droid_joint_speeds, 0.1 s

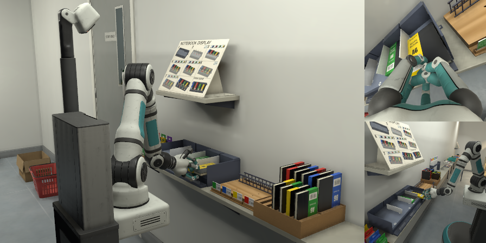R joints -46 23 136 -127 54 -18, 539 265 73, 92 3 -38, -38 -2 -92, 19, tips 0 -5 143, -14 4 117, 11 21 146, -12 21 146, 20 7 91. Torso joints 559. Base. Camera -464 -1158 637, 53 82 -19, 84 -55 -2

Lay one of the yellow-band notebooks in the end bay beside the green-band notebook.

[0.00, 0.00, 0.00, 0.00, 0.00, 0.00, 0.97, 0.000, -0.094, 0.074, 0.000, 0.000, 0.000, 0.049, 0.090, 0.039, -0.045, 0.091, 0.038, 0.000, 0.000, 0.000, 0.000, 0.000, 0.000, 0.00]
